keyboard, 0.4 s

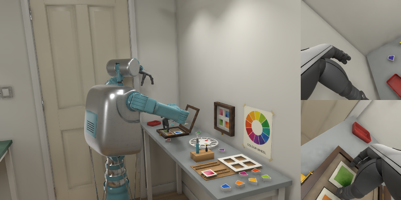R 96 594 1857, 0 100 0, -29 0 96, 40, tips 15 9 125, 15 84 126, 6 44 68. L -41 249 2135, 0 100 0, -82 0 -57, 96, tips 15 12 123, 21 -106 124, 4 -106 125. Base. Camera 622, -1 18 98, 100 5 0

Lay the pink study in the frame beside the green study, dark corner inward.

R> r11 middle 0 0 3
